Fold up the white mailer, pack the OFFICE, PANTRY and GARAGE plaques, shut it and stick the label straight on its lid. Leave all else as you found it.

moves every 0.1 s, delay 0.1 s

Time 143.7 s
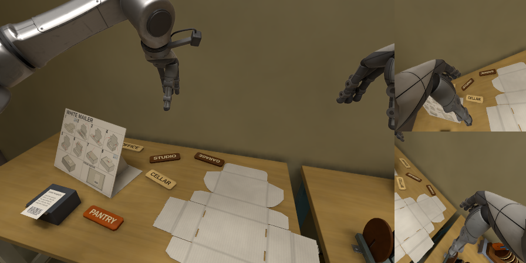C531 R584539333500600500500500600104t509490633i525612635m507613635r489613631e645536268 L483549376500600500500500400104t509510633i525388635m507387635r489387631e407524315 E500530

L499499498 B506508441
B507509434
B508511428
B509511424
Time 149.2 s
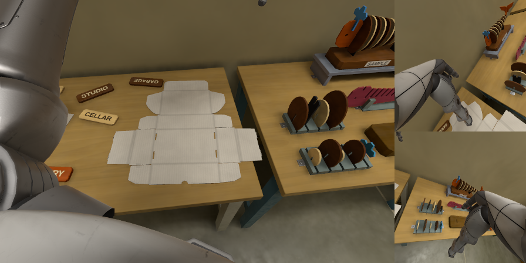C554 R620529298500600500538500593073t509490633i517611635m507547580r489543571e652526215 L543540375502600498462499408073t509510633i517389635m507453580r489457572e448514349 E522554

L512515479488505490500e496516504
L515517473484505487500e496522505
L517517467480505484500e495528506
L518515460476505482500e493533506
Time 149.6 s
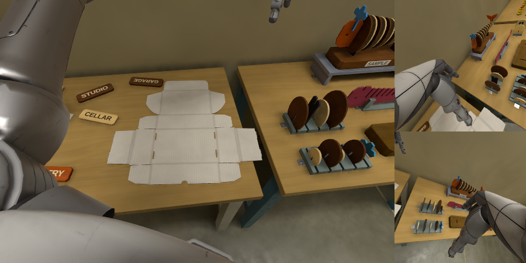C554 R620529298500600500538500593073t509490633i517611635m507547580r489543571e652525215 L549546364516596479454488412073t509510633i517389635m507453580r489457572e447520350 E522554

L517510456471505479500e490537505
L515501454466503477500e488542504
L512491455461500475500e487549503
L507479460456498474500e486551500
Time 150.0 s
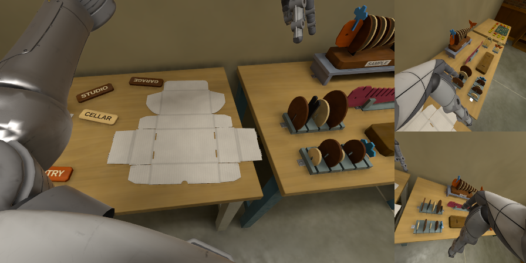C554 R620529298500600500538500593073t509490633i517611635m507547580r489543571e652526215 L558548344540570440443468424073t509510633i517389635m507453580r489457572e442535352 E522554

L501468469451496474500e484551497
L495456483447494474500e484552494
L489447500444492474500e484553491
L483444519441491476500e487550489
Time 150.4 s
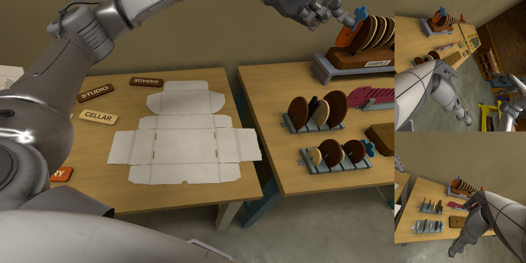C554 R620529298500600500538500593073t509490633i517611635m507547580r489543571e652526215 L560530332559498419431446452073t509510633i517389635m507453580r489457572e435554351 E522554

L478446538438491478500e490547488
L474455555436492480500e494545487
L471469570434492482500e496543486
L471487578433493485500e498540485
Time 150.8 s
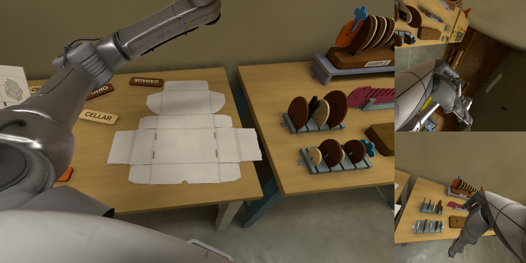C554 R620529298500600500538500593073t509490633i517611635m507547580r489543571e652526215 L551506352555424465418443494073t509510633i517389635m507453580r489457572e430572347 E522554

L472510581432495488500e500538485
L476534578432497491500
L481557568432499494500e501536483
L486575554433501497500e500533482
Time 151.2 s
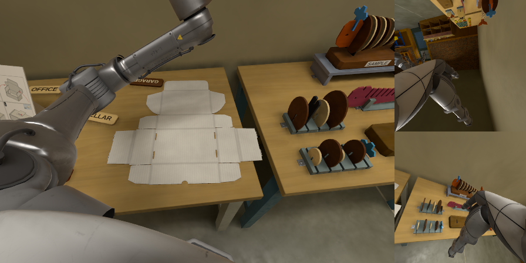C554 R620529298500600500538500593073t509490633i517611635m507547580r489543571e652526215 L540513389543424549410471533073t509510633i517389635m507453580r489457572e428586341 E522554

L490589535434504500500e499532481
L490596517436505502500e496530480
L485601501438506504500e492528478
L474601490441505506500e485525476
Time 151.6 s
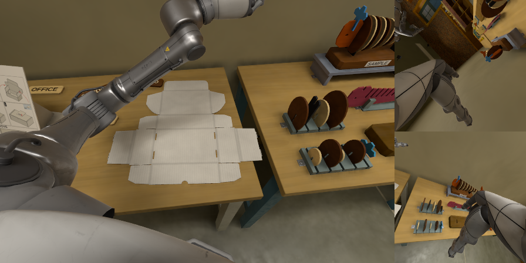C554 R620529298500600500538500593073t509490633i517611635m507547580r489543571e652526215 L536555404548494588413512548073t509510633i517389635m507453580r489457572e426599333 E522554

L456599482444503509500e476522473
L433593480447500510500e466519469
L413582479452497511500e458513466
L403567479459495511500e455507466
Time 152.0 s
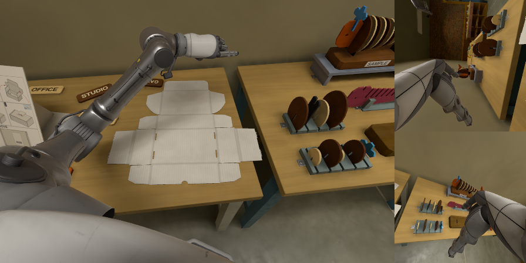C554 R620529298500600500538500593073t509490633i517611635m507547580r489543571e652526215 L514599396546563562411535531073t509510633i517389635m507453580r489457572e415610320 E522554

L403551478466494511500e457501468
L408539476472494511500e460497470
L417528474476495509500e465493473
L428519474480495508500e470492476
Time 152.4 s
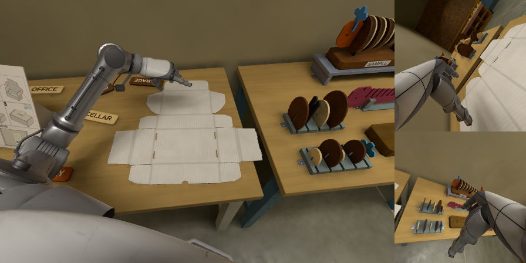C554 R620528299500600500538500593073t509490633i517611635m507547580r489543571e652526216 L474621384532590528405531507073t509510633i517389635m507453580r489457572e397612305 E522554

L438512475483496507500e474491481
L449507478486498506500e478490485
L459503481489498505500e484491488
L470501486492499504500e488493492
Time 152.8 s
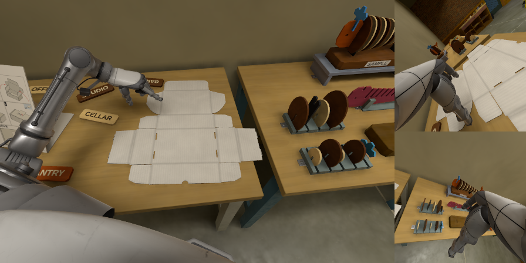C554 R621529299500600500538500593073t509490633i517611635m507547580r489543571e652526216 L450627373524597508403524497073t509510633i517389635m507453580r489457572e385609294 E522554

L480500490495499502500e492495496
L489499496e496497499
L496499499499500501500
hold
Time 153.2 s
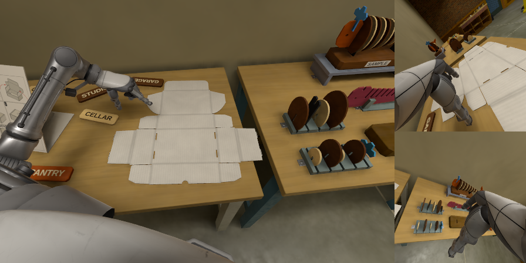C554 R621528299500600500538500593073t509490633i517611635m507547580r489543571e652526216 L442627369521598502403522494073t509510633i517389635m507453580r489457572e381607291 E522554

hold
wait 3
L500498498
hold
hold
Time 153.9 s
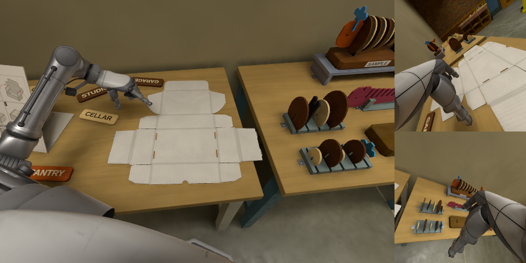C554 R621529299500600500538500593073t509490633i517611635m507547580r489543571e652526216 L442627369521598501402521494073t509510633i517389635m507453580r489457572e381607291 E522554

hold
R499500499
R497501500500500502500
R493504502500499505500
R487508505500498509500e501506505
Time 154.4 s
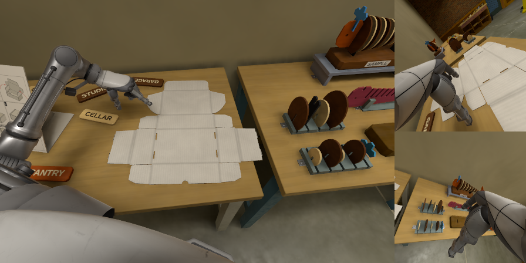C554 R620529299498600500538501593073t509490633i517611635m507547580r489543571e652526216 L442627369521598501402521494073t509510633i517389635m507453580r489457572e381607291 E522554

R480512508499498514500e501507506
R473515510498498519500e501510509
R467516511498498524500e502517510
R462516512497499529500e502520511
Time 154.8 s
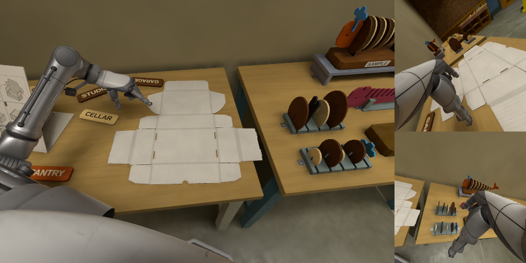C554 R609535303476597497533511594073t509490633i517611635m507547580r489543571e653529219 L442627369521598501402521494073t509510633i517389635m507453580r489457572e381607291 E522554

R459514512495501534500e501522512
R457510513492504539500e501525512 L500499499
R457504514489506545500e500531513
R460498517485509550500e500533513
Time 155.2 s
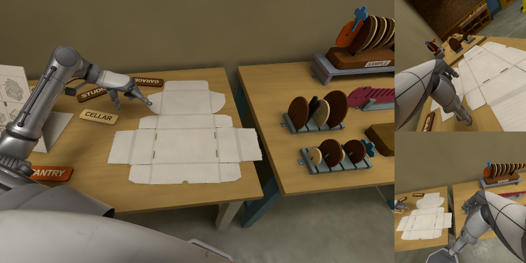C554 R590539309431572491524535591073t509490633i517611635m507547580r489543571e653538223 L442627369521598501402521494073t509510633i517389635m507453580r489457572e381607291 E522554

R468494522480512554500e498536512
R480490528474515557500e497540509
R495492537469517560500e495543508
R511500546463520562500e492548508
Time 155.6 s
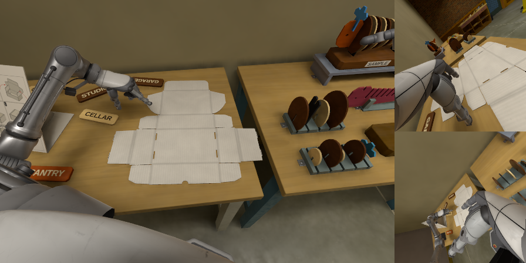C554 R577533320400498496496571570073t509490633i517610635m507547580r489543571e653552228 L442627369521598501402521494073t509510633i517389635m507453580r489457572e381607291 E522554

R528514556456521564500e490550504
R541536562452522565500e487552503
R548563566448522566500e483555502
R544592565445521567500e476561505
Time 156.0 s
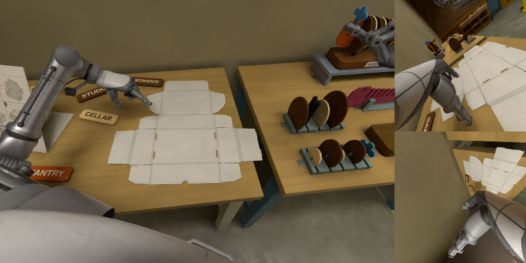C554 R591540347443434549438573528073t509490633i517610635m507547580r489543571e649571230 L442627369521598501402521494073t509510633i517389635m507453580r489457572e381607291 E522554

R522614561447519563500e468564512
R485614554454515553500e459563523
R445589546465508538500e452555535
R416555538476501524500e447544543
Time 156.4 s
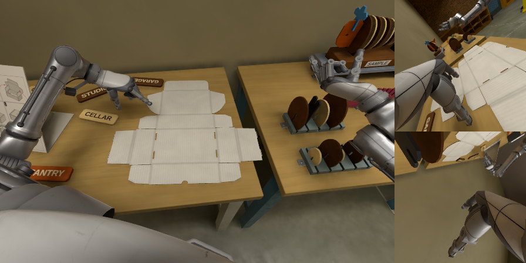C554 R597585374507467594402515513073t509490633i517610635m507547580r489543571e636596235 L442627369521598501402521494073t509510633i517389635m507453580r489457572e381607291 E522554

R401528532483497514500
R397516529483494509500e441525550
R404516529478494507500e441514551
R424523526471495506500e447503548
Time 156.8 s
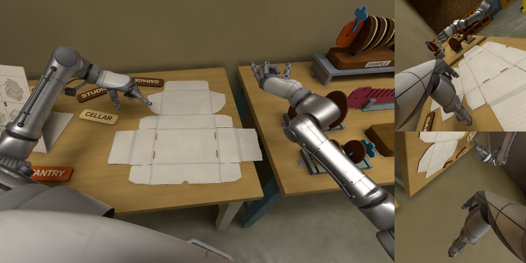C554 R557600389506495600400498506073t509490633i517610635m507547580r489543571e613612254 L442627369521598501402521494073t509510633i517389635m507453580r489457572e382607291 E522554

R454530523465497505500e458493542
R480535515462498504500e471486536
R496534505461499505500e479483530
R503530496462500505500e483483526
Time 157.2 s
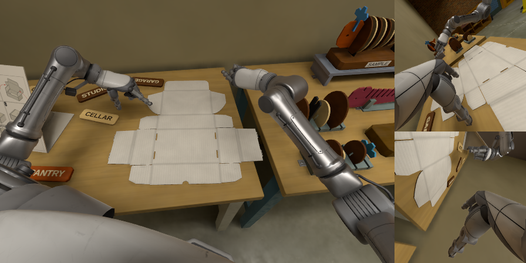C554 R540616397502544590400493505073t509490633i517610635m507547580r489543571e595612271 L443627369521598501402521494073t509510633i517389635m507453580r489457572e382607290 E522554

R503525489463500505500e486482524
R501519483465498505500e487482523
R500512479468497506500e488483520
R497506476471496506500e488484518
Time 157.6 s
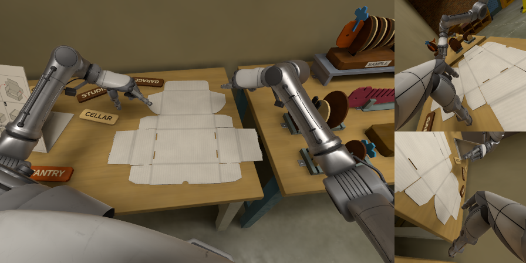C554 R540628391495583556401489508073t509490633i517610635m507547580r489543571e589605280 L442627368521598501402521494073t509510633i517389635m507453580r489457572e382607290 E522554

R496501474474495505500e489485516
R495498475477494504500e490485515
R496495477480494504500e491486514
R497494480483494504500e491487512
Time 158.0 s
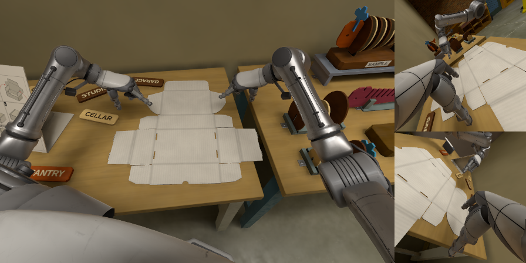C554 R538630380485596522401484505073t509490633i517610635m507547580r489543571e585600286 L442627368521598501402521494073t509510633i517389635m507453580r489457572e382607290 E522554

R497493482487494504500e492489510
R497494485490495503500e494491508
R499495489493497501500e495493507
R500496493495498501500
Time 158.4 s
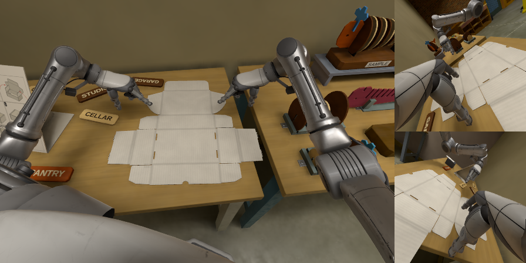C554 R536628372480598503402480501073t509490633i517610635m507547580r489543571e583597289 L442627368521598501402521494073t509510633i517389635m507453580r489457572e382607290 E522554

hold
R500499498
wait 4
R501498498
R501498497
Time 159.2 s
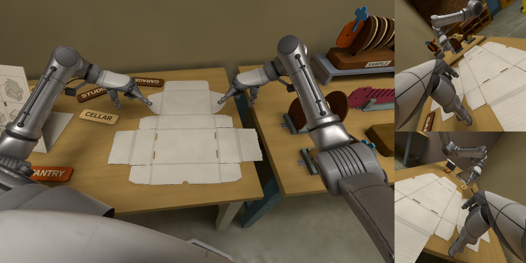C554 R536627371479598500402479501073t509490633i517610635m507547580r489543571e582596289 L442627368521598501402521494073t509510633i517389635m507453580r489457572e382607290 E522554

hold
hold
hold
R500505498t501504501i500498501e503497501 L501505498t501496501i500502501
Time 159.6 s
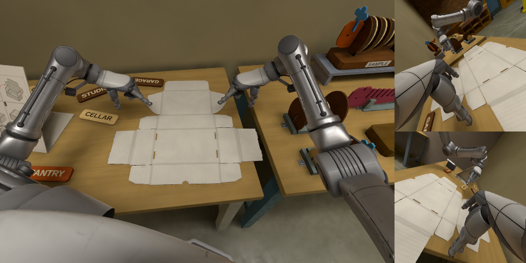C554 R536627371479598500402479501073t509490633i517610635m507547580r489543571e582596289 L442627368521598501402521494073t509510633i517389635m507453580r489457572e382607290 E522554

R500511498t501508501i499494501e506496501 L501511498t501492501i499506501
R501514498t502510500i500491500e504498500 L501514498t502490500i500509500
R500513498t502510500i500490500 L500513499t502490500i500510500
R499514498t502510499i500491499 L500513499t502490499i500509499
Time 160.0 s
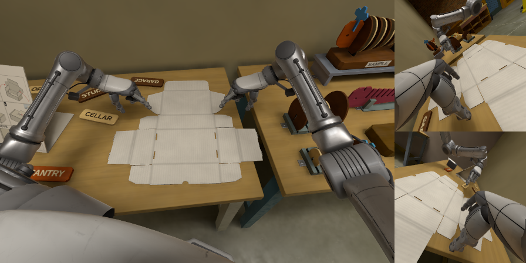C554 R536632371479598500402479501058t510500634i516602636m507547580r489543571e584596289 L443632368521598501402521494059t510500634i516398636m507453580r489457572e382608289 E522554

R499514498t502510496i500491496 L501514498t502490496i500510496
R500514498t502510493i500490493 L501514498t502490493i500510493
R500513498t503509490i500490490 L501513498t503491490i500510490
R500513498t502509492i500491492 L501513499t502491492i500509492
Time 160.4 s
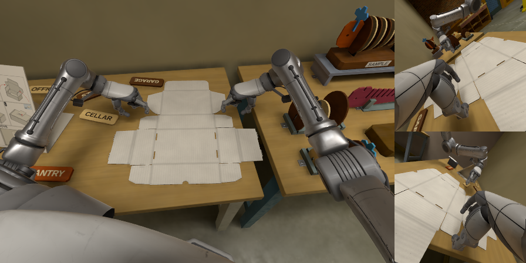C554 R536638370479598500402479501038t513514628i517588630m507547580r489543571e583598288 L443638368521598501402521494038t513486628i517412630m507453580r489457572e384611288 E522554

R500513498t502510496i501491496 L501514499t502490496i501509496
R500514498t501508499i501491499 L500514498t501492499i501509499
R500514498i501490500 L501513498i501510500
R500514498t500503500i500495500 L501513498t500497500i500505500
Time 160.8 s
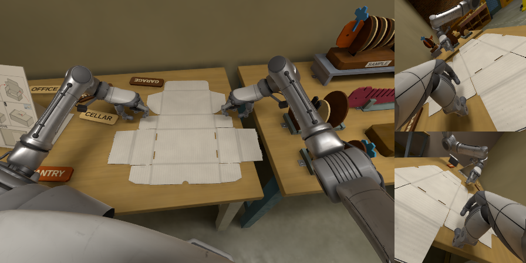C554 R535645370479598500402479501020t515525623i517575624m507547580r489543571e582599288 L443645368521598501402521494021t515475623i517425624m507453580r489457572e385613286 E522554

R500513498t500503500i500496500 L500513498t500497500i500504500
R500510498t500503500 L500511498t500497500
R499508498t501505500 L501508499t501495500
R499508498t500503499i500496499 L502508499t500497499i500503499r500500499
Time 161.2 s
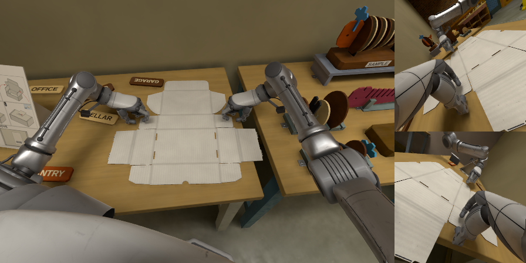C554 R535650370479598500402479501015t516528623i518571624m507547580r489543571e580600288 L443650368521598501402521494015t516472623i518430624m507453580r489457572e386614285 E522554

R499508498t500507498i501492497m500500497r500501498 L502508499t500493498i501508497m500500498r500500497
R499505499t500501500i500499500m499500500r500501500 L502505499t500499500i500501500m500500501r501500500
Rt500500501i500503501m500500501r500500501 Lt500500501i500498501m500500501r500500501
hold
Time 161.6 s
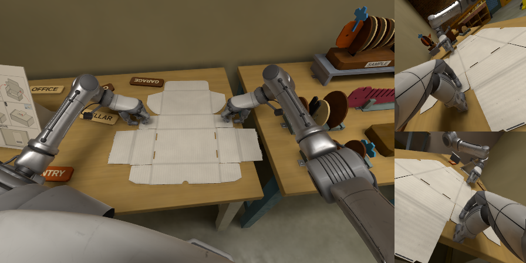C554 R535653371479598500402479501008t517533621i518567623m506547579r489544571e579600288 L443653368521598501402521494008t517467621i518433623m507453580r490457570e387615286 E522554

Lt500501502
Rt500498502
R498502499 L502501499
R497502499 L504501499t500502502
R495502499t499498503 L505502499
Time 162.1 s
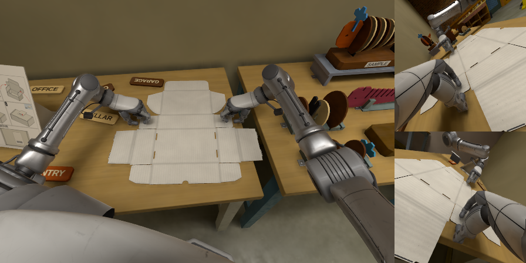C554 R534653371480598500402480501010t517532621i518570624m507547580r489543572e578600289 L443652369520598501402520494010t517468622i518431624m507453580r489457571e387615286 E522554

R494502499 L506502499
R494502498 L507502499
R494503498500500502500 L507502500500500498500
R496500498500500507500 L504499499501500492500
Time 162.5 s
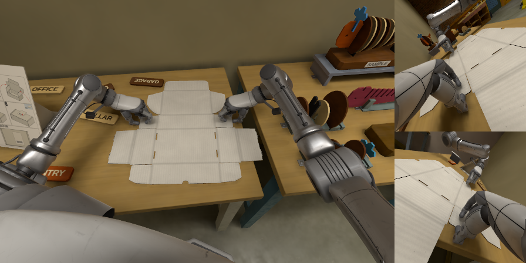C554 R533652371480598500402480501012t516530623i518570624m507547580r489543572e578600289 L445652369520598501402520494012t516470623i518431624m507453580r489457571e388616287 E522554

R498497499500500514500 L502496499501500486500t500498501
R500494499500500517500t501504500 L501493500501500483500t501496500
R500491498500500517500t501506499 L501490500501500484500t501494499
R498487498500500512500t501508498 L503487499501500488500t501492498
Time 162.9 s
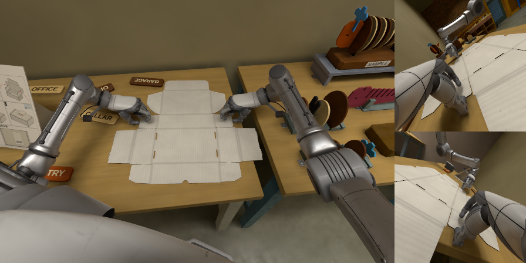C554 R532650371463593500407463501016t515526625i518570624m507547580r489543572e578600288 L446650368538593502408538494016t515474624i518431624m507453580r489457571e389618284 E522554

R495483497501500506500t502509497 L505483497t502491498
R490481496501500501500t502511497 L510481497500501499500t502489497
R486480497500500498500t502513497 L514480498500501502500t502488497
R482481498499499497500t503514497 L518481500500500504500t503487497
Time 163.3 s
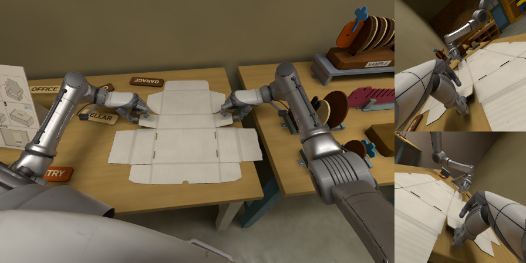C554 R531643370457590501410457501017t515525623i518570624m507547580r489543572e580601287 L447643368543590503410543494017t515474623i518431624m507453580r489457571e389618283 E522554

R479484498500499497500t503514497 L521484500499500504500t503486497
R476488498500500498500t502513498 L523488500499500503500
R475492498500500498500 L524491499t501493500e510504509
R476492498t500502501 L525493499t500499502e512506508
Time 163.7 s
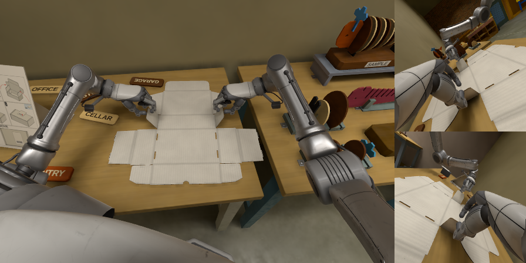C554 R523637370462593500407462501003t518539620i518570624m507547580r489543572e578601288 L455637369537593502407537494003t518461619i518431624m507453580r489457571e389616287 E522554

R476493497t500499501 L526494499t499503502e512505508
R473500496500500502500t499497501 L529500499t499507502e515507508
R471508497t499494501e487498504 L530507499501500498500t499507501
R474514498500500502500t499493501e492495505 L526514499
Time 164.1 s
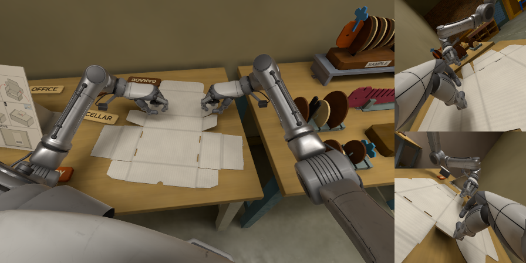C554 R511636370462592500408462501004t518538621i518570624m507547580r489543572e573602288 L467636369538592502408538494007t517465622i518431624m507453580r489457571e394618290 E522554

R481517499500500503500e495493505 L520517500501500498500
R488519498e496494504 L514518499
R492519498e497493504 L510520498500500499500
R496518498501500498500e497493505 L505519499500500501500
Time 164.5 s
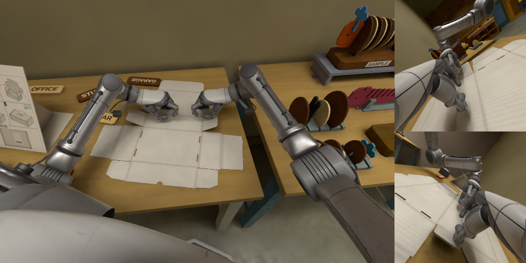C554 R503644369459591499409459501010t517532622i518570624m507547580r489543572e570600289 L474644369540591502409540495010t517468622i518431624m507453580r489457571e400623289 E522554

R498514498501500496500e496494504 L503515499500500504500
R499495498500500494500 L502495498500500506500
R500474498500500493500 L501473498500500507500
R505458498500500490500 L497458498500500510500
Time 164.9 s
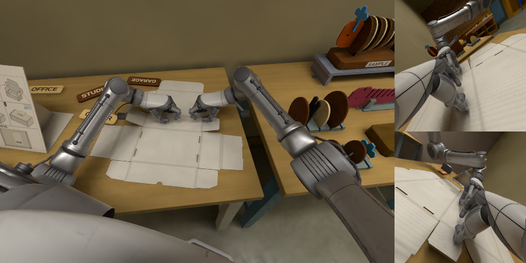C555 R503646369466594500406466501010t517532622i518570624m507547580r489543572e571599290 L475646369535594502406535494010t517468622i518431624m507453580r489457571e401623290 E522554

R510455499501500488500 L491455500500500513500
R517468504503501487500 L484468503502499513500
R522485508506501488500 L478484507505499513500
R524493510507501489500 L475493509506499512500e490487508
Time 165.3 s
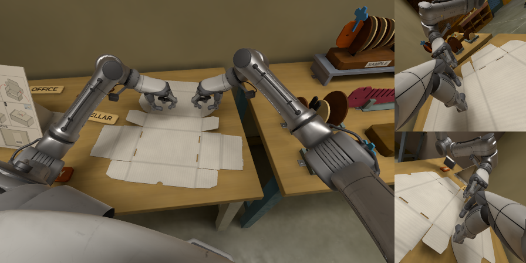C554 R508632371483598503402483501010t517532622i518570624m507547580r489543572e577592293 L469632370518598504402518494010t517468622i518431624m507453580r489457571e395615298 E522554

R524494510507501489500 L476494509506499512500e491488507
R520495507506500490500 L481495507505500510500e493490505
R515496505504500493500 L486496504504500507500
R508497502502500496500 L493498502503500504500
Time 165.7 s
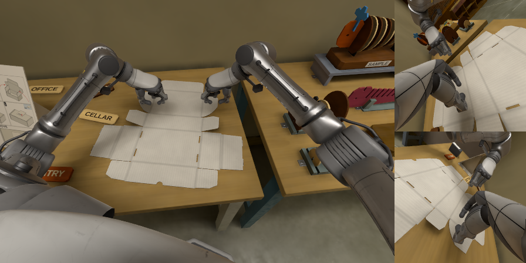C554 R518630376497599512400497501010t517532622i518570624m507547580r489543572e582588294 L459630374502599512400503494010t517468622i518431624m507453580r489457571e390609300 E522554

L498499500
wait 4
L501499498
hold
L501499498
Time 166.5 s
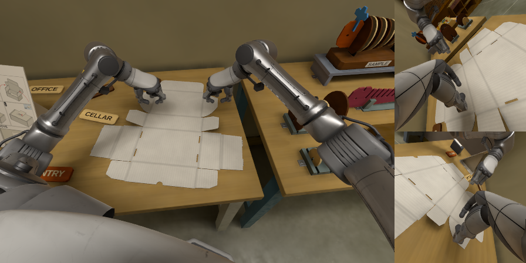C554 R519630376500599513400500501010t517532622i518570624m507547580r489543572e583587294 L458630375500599514400501494010t517468622i518431624m507453580r489457571e390608300 E522554

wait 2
R501501494499501503500 L491500498498501498500
R502504488498503505500 L480503497497503496500
R503507482496505508500 L467506497495505493500
R503510479494505510500 L458509497494506491500
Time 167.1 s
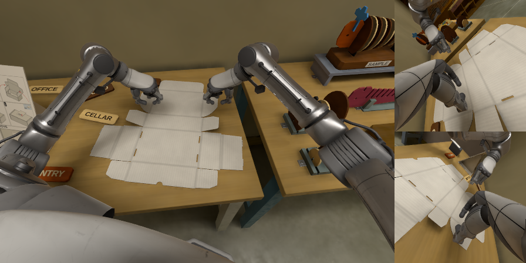C555 R519631374497599512400496503010t517532622i518570624m507547580r489543572e584590292 L454631374503599512400503496010t517468622i518431624m507453580r489457571e387608298 E522554

R503513478494505512500 L454511497493507490500
R504518480495505513500 L456514497493507489500
R504526486497503513500 L468523497495505488500
R504533492499502513500 L482532498497502487500
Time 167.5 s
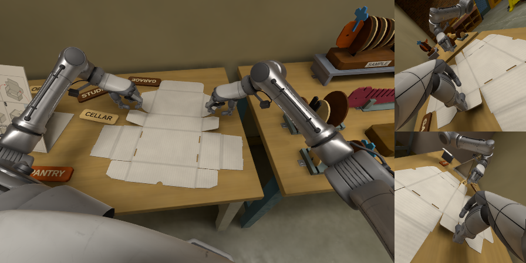C554 R520637366481598505403480511010t517532622i518570624m507547580r489543572e590600284 L437636373519598501402519505010t517468622i518431624m507453580r489457571e382605294 E522554

R501530496500501512500 L494531498498501488500
R497522498501500511500 L502522498499501490500
R491510499502500510500 L510511498499500490500
R488503499502500510500 L513502498499500490500
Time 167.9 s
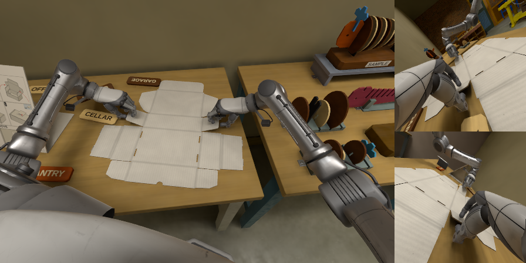C554 R519649364464593505408463513010t517532622i518570624m507547580r489543572e587608278 L433648372537593497407537507010t517468622i518431624m507453580r489457571e386610292 E522554

R491499499501500507500 L510498498500500494500
hold
L501499498
hold
